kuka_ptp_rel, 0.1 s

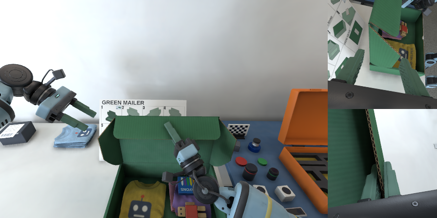R joints 61 26 -66 98 -86 -35 20, 584 -14 1083, 74 50 45, -52 0 85, 7. L joints 93 44 -54 69 116 -88 -67, 582 244 1112, 2 -77 -64, -100 2 -5, 59. Torso joints 468. Base. Head 0 31. Camera 161 0 1410, 85 0 -52, 0 -100 0

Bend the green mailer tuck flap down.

R: PTP_REL {A1 -0.30, A2 0.09, A3 0.40, A4 0.81, A5 1.98, A6 0.39, A7 -1.98}
R: GRIP(8.0)
L: PTP_REL {A1 0.00, A2 0.02, A3 0.01, A4 0.05, A5 0.00, A6 0.01, A7 0.02}
